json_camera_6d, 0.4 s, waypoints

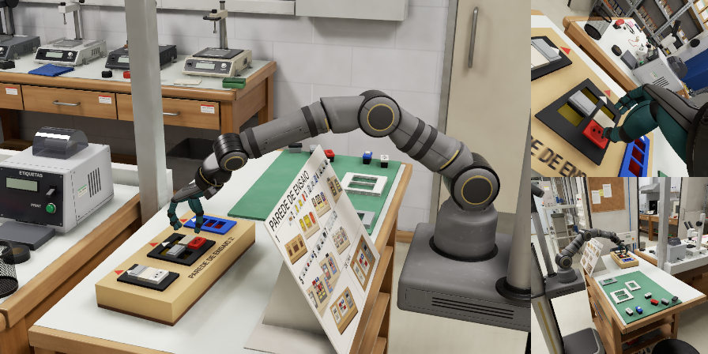R -174 110 1564, 0 92 38, -91 -15 38, 37, tips 13 15 104, 18 64 105, 4 64 105. Base. Camera 793, 0 -93 -38
{"arm": {"position": [-0.174, 0.110, 1.564], "rotation": [-0.408, 0.349, -0.844, -0.913, -0.152, 0.379], "gripper": 0.037, "thumb": [0.013, 0.015, 0.104], "index": [0.018, 0.064, 0.105], "middle": [0.004, 0.064, 0.105]}, "base": [0.000, 0.000, 0.000]}

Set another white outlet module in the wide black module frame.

{"arm": {"position": [-0.173, 0.109, 1.566], "rotation": [-0.408, 0.347, -0.844, -0.913, -0.152, 0.379], "gripper": 0.036, "thumb": [0.012, 0.014, 0.105], "index": [0.018, 0.064, 0.105], "middle": [0.004, 0.064, 0.105]}, "base": [0.000, -0.061, 0.000]}
